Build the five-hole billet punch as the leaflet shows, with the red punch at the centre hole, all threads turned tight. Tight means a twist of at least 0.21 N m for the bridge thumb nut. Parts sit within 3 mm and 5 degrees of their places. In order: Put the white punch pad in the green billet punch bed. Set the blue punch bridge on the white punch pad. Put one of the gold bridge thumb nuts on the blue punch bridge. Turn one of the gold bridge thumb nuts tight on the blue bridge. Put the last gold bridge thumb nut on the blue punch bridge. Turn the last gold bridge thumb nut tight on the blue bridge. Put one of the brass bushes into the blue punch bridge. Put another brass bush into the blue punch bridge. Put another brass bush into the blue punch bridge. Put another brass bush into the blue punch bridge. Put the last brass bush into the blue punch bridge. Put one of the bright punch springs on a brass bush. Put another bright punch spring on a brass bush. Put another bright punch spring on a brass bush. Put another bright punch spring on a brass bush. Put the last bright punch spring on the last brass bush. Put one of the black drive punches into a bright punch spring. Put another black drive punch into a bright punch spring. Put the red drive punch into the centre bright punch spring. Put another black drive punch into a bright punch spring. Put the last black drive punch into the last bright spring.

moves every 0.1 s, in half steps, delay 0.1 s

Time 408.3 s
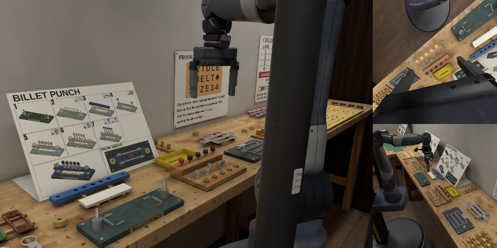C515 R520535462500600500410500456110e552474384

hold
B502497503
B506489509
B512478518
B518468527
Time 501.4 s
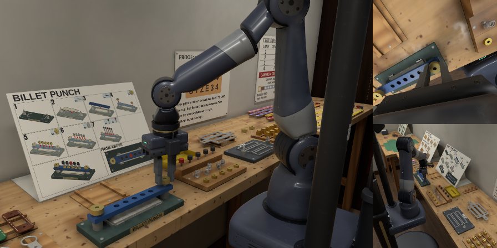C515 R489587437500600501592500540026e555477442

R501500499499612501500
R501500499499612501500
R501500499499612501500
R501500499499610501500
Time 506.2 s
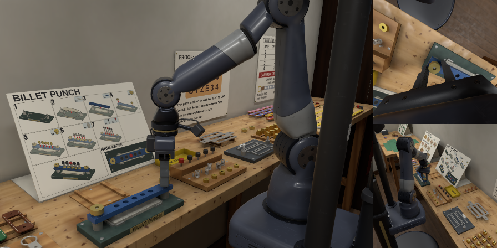C515 R489587436501600500525500403035e555477442

R503500500500390500500
R501500501500390500500
R501498501500390500500
R501498501500390500500
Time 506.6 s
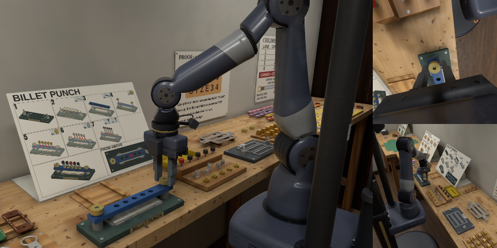C515 R489587436500600500588500453035e555477442

R501498501500390500500
R501500501501390501500
R501500501501388501500
R501498501500390500500
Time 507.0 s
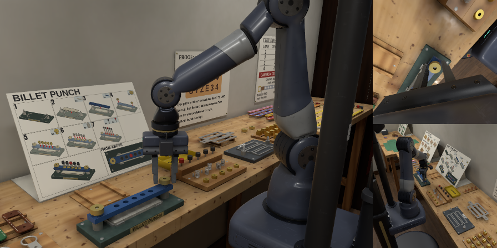C515 R489587436500600501594500535035e555477442

R501498501500400500500
R501500501500420500500
R503500500500446500500
R500500500500476500500
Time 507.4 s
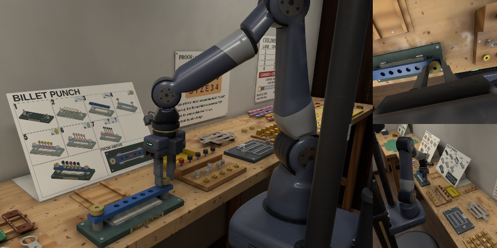C515 R489587437500600500551500586035e555477442

hold
R501498501
R501498501499500501465
hold
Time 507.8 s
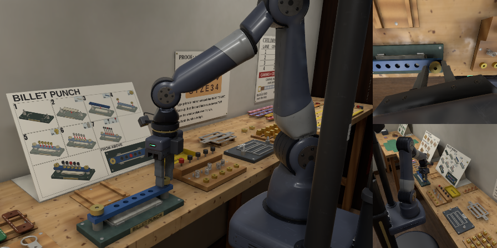C515 R489587436500600500546500589034e555477442

hold
hold
R501500499500516500500
R501500499500542500500
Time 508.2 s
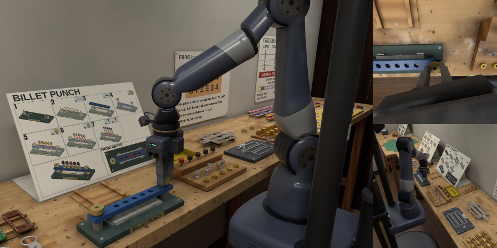C515 R489587437500600500547500588026e555477442

R501500499500570500500
R501500499500594500500
R501500499500608500500
R501500499500612500500
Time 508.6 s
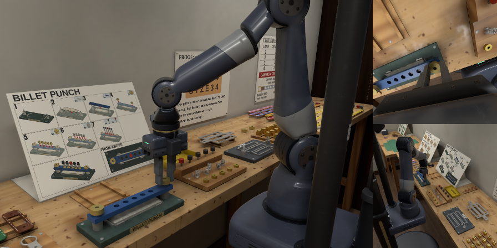C515 R489587437500600501587500549026e555477442

R501498499500610500500
R501498499500614500500
R501498499500614500500
R501498499499612501500
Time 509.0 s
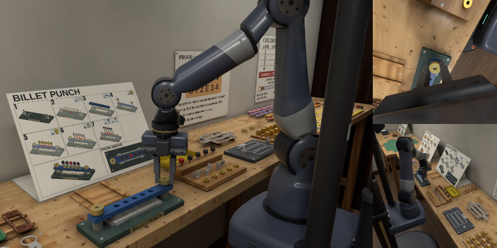C515 R489587437500600501595500468026e555477442

R501498499499612501500
R501498499499612501500
R501498499499612501500
R501498499499612501500
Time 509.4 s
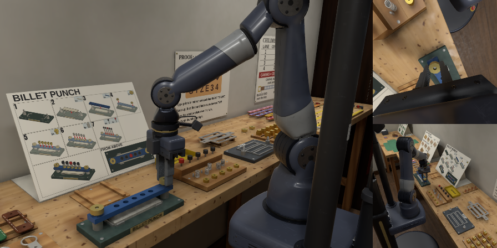C515 R489588437501600501540500409026e555477442

R501498499499612501500
R501498499499612501500
R501498499499612501500
R501498499499612501500
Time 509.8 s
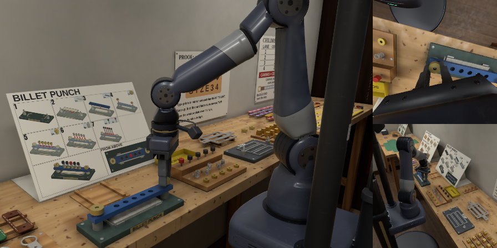C515 R489588437501600500460501409026e555477442

R501498499499612501500
R501498499499612501500
R501498499499612501500
R501498499499614501500
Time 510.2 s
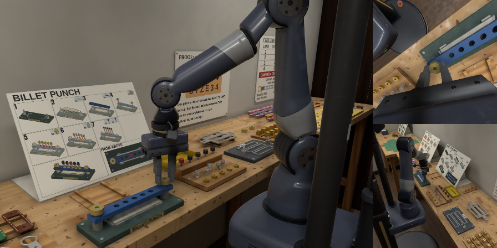C515 R489588437501600500405501468026e555477442

R501498499499612501500
R501498499499612501500
R501498499499612501500
R501498499499612501500
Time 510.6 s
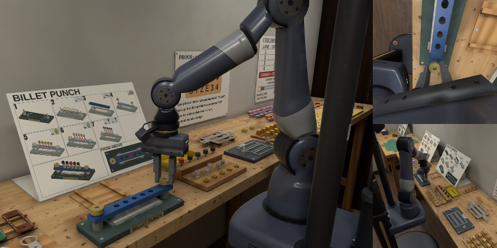C515 R489588437500600500413500549026e555477442

R501498499499600501500
R501498499500584500500
R501498499500556500500
R501498499500528500500
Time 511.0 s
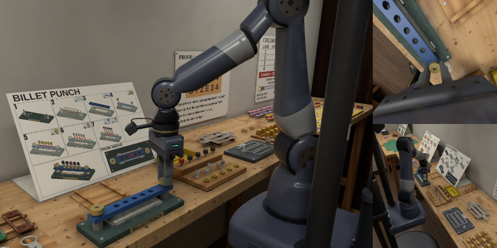C515 R489588437500600500463500593026e555477442

hold
hold
R501498499501500501510
R501498499501500501509
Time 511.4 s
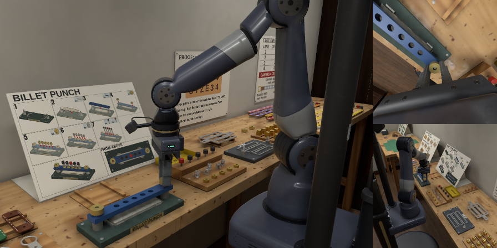C515 R489588437500600500470500595027e555477442

hold
R501498501
R501498501500496500500
R501498501500474500500
